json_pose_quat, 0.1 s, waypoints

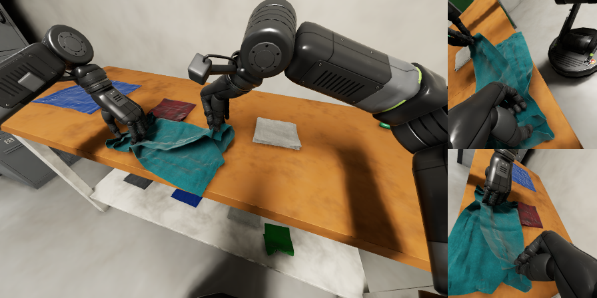R 532 -56 982, 0 0 -100, 87 49 0, 0, tips 13 41 125, 21 51 126, 1 50 126, -13 47 122, -27 49 109. L 597 199 914, 9 24 -97, 35 90 25, 30, tips 15 -24 124, 21 -69 125, 4 -69 126, -12 -70 121, -27 -72 109. Head -10 30. Camera 205 -15 1212, 71 -15 -69, -16 -99 4
{"right": {"position": [0.532, -0.056, 0.982], "rotation": [0.001, 0.507, 0.862, 0.000], "gripper": 0.000, "thumb": [0.013, 0.041, 0.125], "index": [0.021, 0.051, 0.126], "middle": [0.001, 0.050, 0.126], "ring": [-0.013, 0.047, 0.122], "little": [-0.027, 0.049, 0.109]}, "left": {"position": [0.597, 0.199, 0.914], "rotation": [0.022, 0.184, 0.975, 0.125], "gripper": 0.030, "thumb": [0.015, -0.024, 0.124], "index": [0.021, -0.069, 0.125], "middle": [0.004, -0.069, 0.126], "ring": [-0.012, -0.070, 0.121], "little": [-0.027, -0.072, 0.109]}, "head": [-0.171, 0.519]}

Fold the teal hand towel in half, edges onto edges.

{"right": {"position": [0.532, -0.055, 0.982], "rotation": [-0.002, 0.507, 0.862, 0.002], "thumb": [0.019, 0.078, 0.108], "index": [0.019, 0.032, 0.117], "middle": [0.005, 0.039, 0.120], "little": [-0.027, 0.050, 0.109]}, "left": {"position": [0.598, 0.199, 0.910], "rotation": [0.022, 0.183, 0.975, 0.124], "index": [0.021, -0.070, 0.125], "middle": [0.004, -0.070, 0.126]}, "head": [-0.173, 0.519]}
